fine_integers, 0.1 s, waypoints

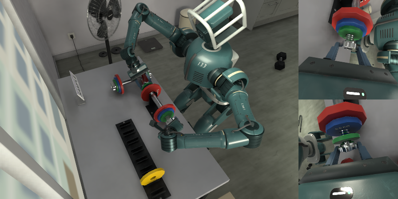R 384 -64 925, -28 49 -83, 94 0 -33, 54. L 386 229 932, -49 -65 -58, -76 0 65, 54. Base. Camera 723 669 1732, -29 -59 -75, -90 44 1
38409,-6416,92546,-18839,-17201,-1647,5420,38628,22894,93232,17396,-13237,50,5405,0,0,0

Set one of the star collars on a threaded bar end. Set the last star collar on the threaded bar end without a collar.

38411,-6180,92755,-18823,-17220,-1668,3580,38599,22944,93192,17448,-13256,10,3585,5,10,-1
